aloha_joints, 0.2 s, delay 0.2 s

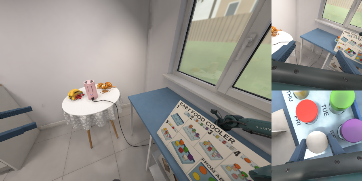R joints 67 85 -102 83 -79 31 -15, 418 -556 829, 41 5 -91, 11 -99 -1, 55. L joints 39 107 -56 118 14 37 -110, 415 324 1134, 62 -76 -18, -78 -63 -1, 110. Torso joints 435. Base. Camera 115 -14 1386, 84 -16 -51, -18 -98 0
[0.679, 1.874, -0.985, 2.058, 0.249, 0.641, -1.925, 1.00, 1.170, 1.489, -1.786, 1.451, -1.386, 0.544, -0.260, 0.50, 0.435, 0.000, 0.000, 0.000]

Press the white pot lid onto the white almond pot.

[0.676, 1.874, -0.976, 2.060, 0.245, 0.638, -1.916, 1.00, 1.166, 1.484, -1.787, 1.447, -1.384, 0.545, -0.265, 0.41, 0.434, 0.000, 0.000, 0.000]
